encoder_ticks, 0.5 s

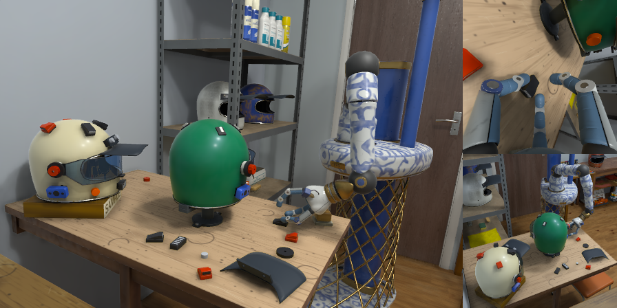R joints -27 68 8 103 98 -65 50, 498 38 46, 37 -75 -55, -65 -63 43, 39, tips 0 -28 147, 24 14 147, -24 13 147. Torso joints 588. Base. Camera 1253 650 429, -63 -74 -21, -77 64 5
1746,2817,2136,3225,3158,1310,2614,39,0,-28,147,24,14,147,-24,13,147,588,0,0,2048

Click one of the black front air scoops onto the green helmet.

1750,2856,2119,3217,3124,1331,2644,39,0,-27,147,24,14,147,-24,13,147,588,0,0,2048
